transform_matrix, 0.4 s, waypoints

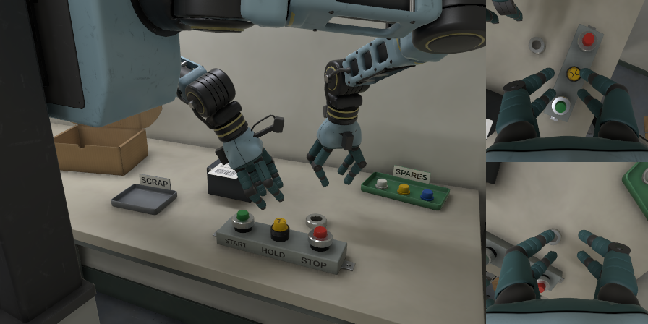R 465 -245 889, 13 11 -99, 64 -76 0, 33, tips 19 -25 131, 19 24 130, -19 24 131, -19 -24 131. L 309 -174 900, 22 -42 -88, -89 -46 0, 35, tips 19 26 131, 19 -26 131, -19 -26 131, -19 25 131. Base. Camera -346 -524 1277, 78 49 -39, 52 -85 -2
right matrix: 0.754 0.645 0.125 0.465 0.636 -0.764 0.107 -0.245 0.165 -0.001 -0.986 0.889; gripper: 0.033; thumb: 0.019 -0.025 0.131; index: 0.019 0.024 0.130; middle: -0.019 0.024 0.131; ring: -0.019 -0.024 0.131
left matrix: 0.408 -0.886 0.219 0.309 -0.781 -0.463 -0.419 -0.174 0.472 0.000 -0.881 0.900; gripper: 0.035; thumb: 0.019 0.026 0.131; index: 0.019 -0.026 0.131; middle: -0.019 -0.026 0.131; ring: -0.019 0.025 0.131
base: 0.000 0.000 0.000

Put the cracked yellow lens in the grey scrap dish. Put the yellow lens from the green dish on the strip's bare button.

right matrix: 0.899 0.248 0.360 0.562 0.230 -0.969 0.094 -0.298 0.372 -0.002 -0.928 0.897; gripper: 0.035; thumb: 0.019 -0.026 0.132; index: 0.019 0.026 0.131; middle: -0.019 0.026 0.131; ring: -0.019 -0.026 0.131
left matrix: 0.407 -0.886 0.222 0.310 -0.777 -0.463 -0.426 -0.211 0.480 0.001 -0.877 0.896
